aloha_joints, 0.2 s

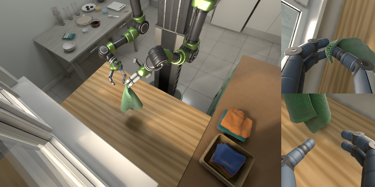R joints 14 -16 106 61 -101 11, 439 -115 1012, 63 56 -53, 71 -70 10, 47, tips 0 -33 146, 12 31 147, -12 31 147. L joints -10 -3 131 29 -114 15, 497 51 1183, 70 -45 -55, -68 -20 -71, 0, tips 0 8 143, 12 -7 145, -12 -5 145. Torso joints 807. Base. Camera 820 407 1833, -40 -35 -85, -57 82 -7
[-0.176, -0.049, 2.292, 0.512, -1.982, 0.255, 0.00, 0.000, 0.008, 0.143, 0.012, -0.007, 0.145, -0.012, -0.005, 0.145, 0.252, -0.277, 1.843, 1.067, -1.762, 0.197, 0.37, 0.000, -0.033, 0.146, 0.012, 0.031, 0.147, -0.012, 0.031, 0.147, 0.807, 0.000, 0.000, 0.000]

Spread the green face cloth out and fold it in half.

[-0.183, -0.042, 2.278, 0.442, -2.000, 0.104, 0.00, 0.000, -0.008, 0.135, 0.012, 0.007, 0.139, -0.012, 0.006, 0.139, 0.247, -0.248, 1.796, 1.051, -1.788, 0.147, 0.37, 0.000, -0.032, 0.146, 0.012, 0.031, 0.147, -0.012, 0.031, 0.147, 0.807, 0.000, 0.000, 0.000]
